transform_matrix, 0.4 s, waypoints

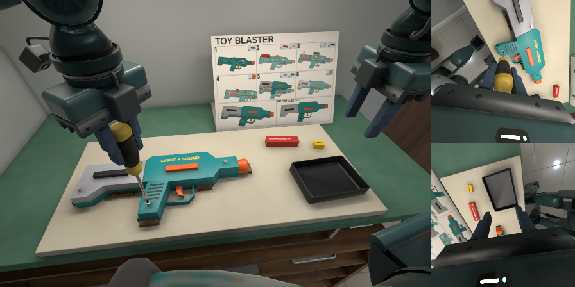R 317 -392 222, 0 -1 -100, -98 21 0, 52. L 375 31 228, 0 0 -100, 65 -76 0, 29. Base. Head -19 43. Camera 108 -27 459, 69 -24 -68, -33 -95 0
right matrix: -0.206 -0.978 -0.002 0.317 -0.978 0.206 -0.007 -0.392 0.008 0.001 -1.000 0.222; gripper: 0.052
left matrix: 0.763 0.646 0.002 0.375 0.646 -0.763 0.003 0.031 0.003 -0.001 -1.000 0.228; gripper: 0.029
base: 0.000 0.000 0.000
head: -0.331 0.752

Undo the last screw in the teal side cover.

right matrix: -0.206 -0.978 -0.002 0.316 -0.978 0.206 -0.007 -0.392 0.008 0.000 -1.000 0.222
left matrix: 0.845 0.535 0.008 0.376 0.535 -0.845 -0.009 0.024 0.002 0.012 -1.000 0.252; gripper: 0.000
